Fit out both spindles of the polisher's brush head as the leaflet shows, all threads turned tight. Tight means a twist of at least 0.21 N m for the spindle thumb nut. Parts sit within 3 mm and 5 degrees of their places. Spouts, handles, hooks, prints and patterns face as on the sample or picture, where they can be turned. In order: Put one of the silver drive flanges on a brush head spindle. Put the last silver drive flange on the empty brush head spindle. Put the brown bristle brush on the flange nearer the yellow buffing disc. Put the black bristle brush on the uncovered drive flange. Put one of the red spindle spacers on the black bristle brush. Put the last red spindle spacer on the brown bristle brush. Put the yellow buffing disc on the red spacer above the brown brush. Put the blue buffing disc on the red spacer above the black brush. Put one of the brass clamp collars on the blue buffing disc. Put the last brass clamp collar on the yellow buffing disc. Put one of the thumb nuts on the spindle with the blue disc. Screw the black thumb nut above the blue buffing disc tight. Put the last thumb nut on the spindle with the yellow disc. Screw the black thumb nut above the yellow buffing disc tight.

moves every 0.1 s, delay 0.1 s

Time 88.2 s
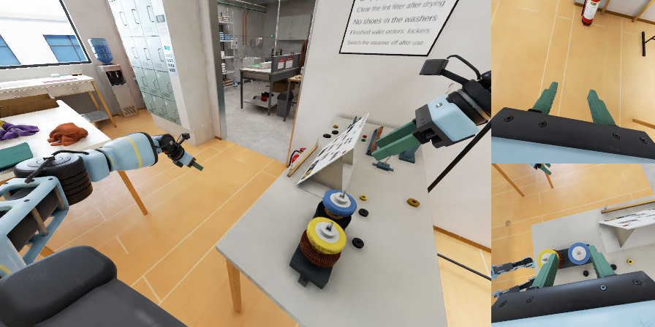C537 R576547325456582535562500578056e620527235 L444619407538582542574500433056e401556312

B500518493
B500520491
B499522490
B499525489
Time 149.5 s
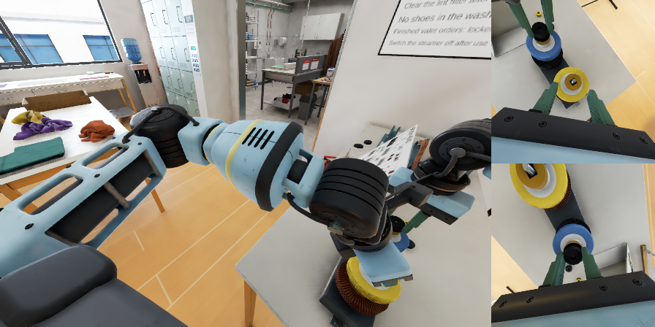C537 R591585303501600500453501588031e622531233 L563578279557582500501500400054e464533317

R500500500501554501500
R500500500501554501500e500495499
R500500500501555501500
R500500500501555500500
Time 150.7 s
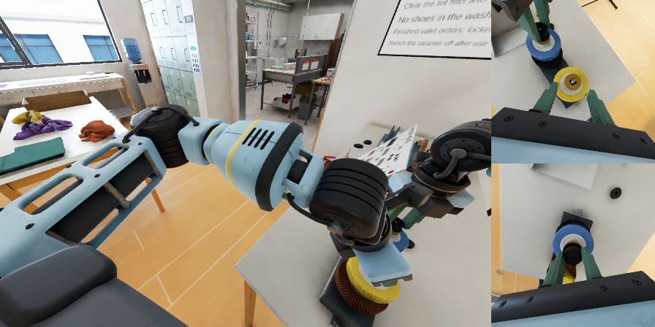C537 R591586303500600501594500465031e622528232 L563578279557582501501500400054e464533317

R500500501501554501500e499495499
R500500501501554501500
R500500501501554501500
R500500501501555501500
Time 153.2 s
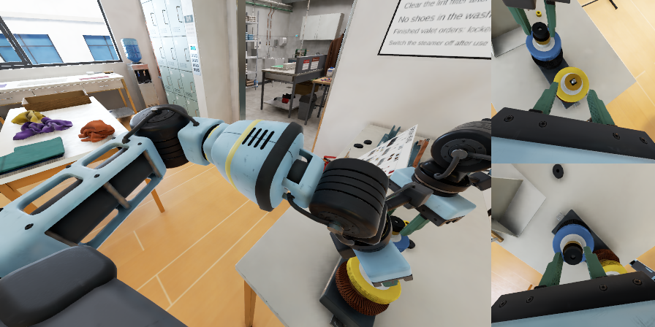C537 R591585303500600501531501405040e621524231 L563578279557582500501500400054e464532317

R501501500500447500500
R500500500500447500500e501502499
R500500500499447499500
R500500500500447499500
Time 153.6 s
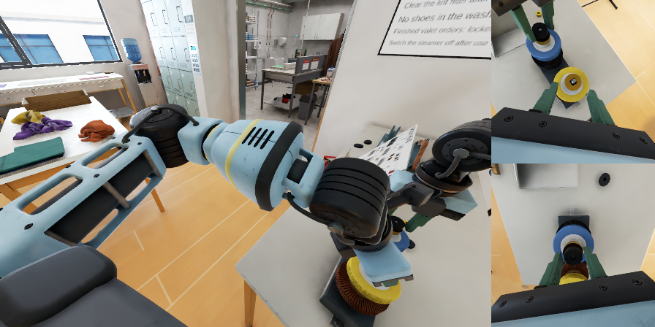C537 R591585303500600501589501455040e622526231 L563578279557582500501500400054e464532317

R500500500500447499500
R500500499500447499500
R499500500499447499500e500501500
R500501500499447499500
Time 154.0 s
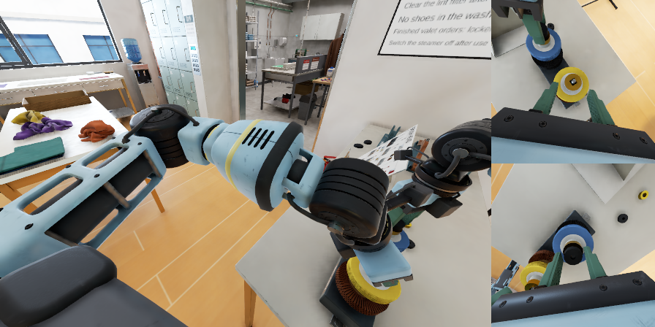C537 R591585303500600501595500531040e622529232 L563578279557582500501500400054e464532317

R500500500500447499500
R501500500499448500500
R500499500499447500500
R500500500500447499500e500500500
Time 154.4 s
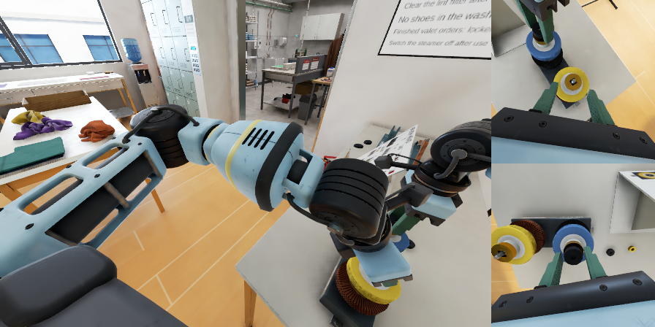C537 R591586303500600500545500589040e622530232 L563578279557582500501500400054e464532317

R500500500500447499500
R500500500500447499500
R500501500499447499500
R500500500499451499500
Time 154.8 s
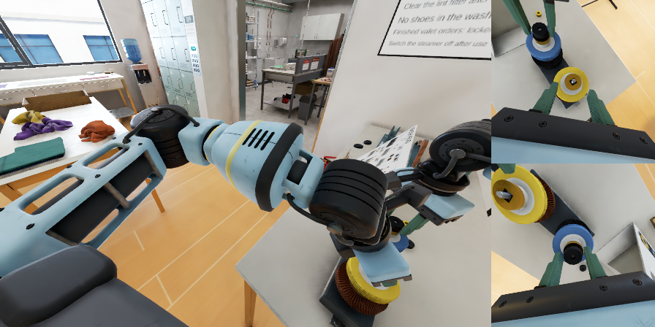C537 R591586303500600500468500595040e622531232 L563579279557582500501500400054e464533317

R500500500500469500500
R500500500500488500500
hold
R500500500500500500480
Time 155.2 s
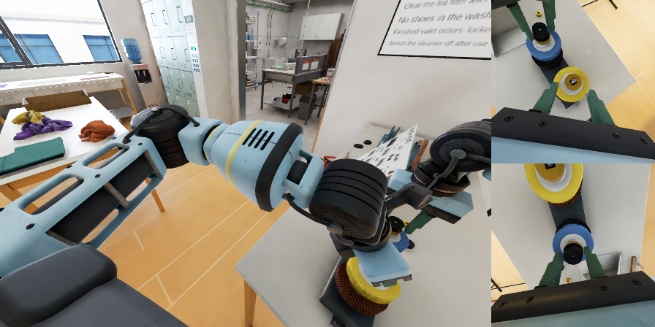C537 R591586303501600500428500570040e623533232 L563579279557582500501500400054e464533317

hold
R500500500
hold
R500500500500504500500
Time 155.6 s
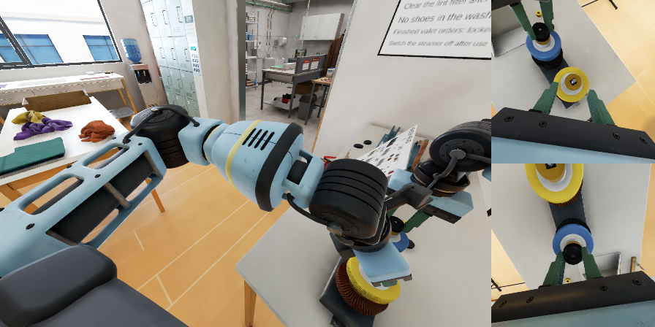C537 R591586303501600500428500570031e623533232 L563579279557582500501500400054e464533317

R500500500500522500500e499497501
R500500500500542501500
R500500500500551501500
R500500500501553501500e500495499
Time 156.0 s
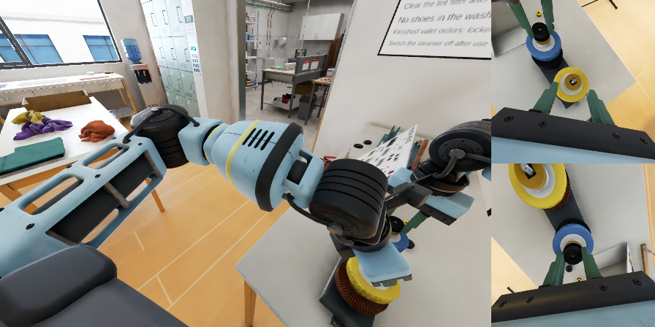C537 R591586303501600500454500589031e622532233 L563579279557582500501500400054e464533317

R500500500501553501500
R500500500501553501500
R500500500501553501500
R500500500501553500500e500496499
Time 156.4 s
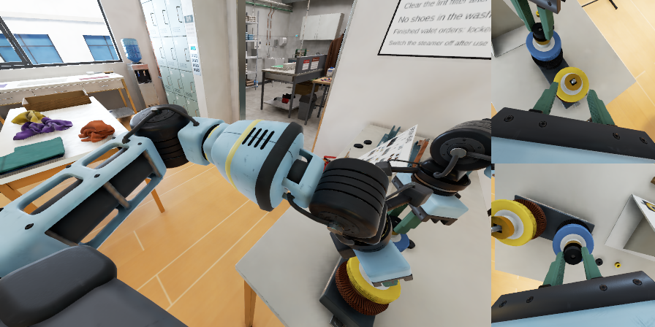C537 R591586303500600500530500595030e622530232 L563578279557582501501500400054e464532317

R500500500501553500500
R500500501501553501500
R500500501501553501500e500495499
R500500501500553501500
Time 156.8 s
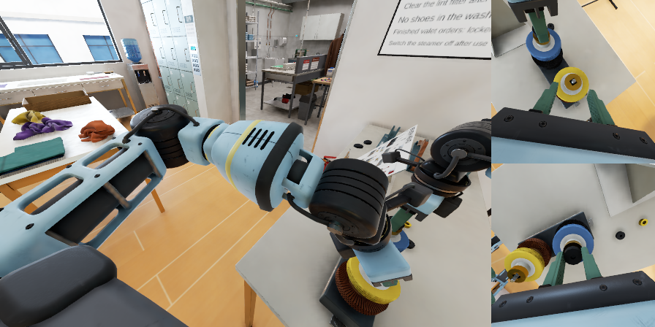C537 R591586303500600500589500546030e622529232 L563578279557582500501500400054e464533317

R500500501500554501500
R500500501501554501500
R500500501501553501500e499495498
R500500501501553501500
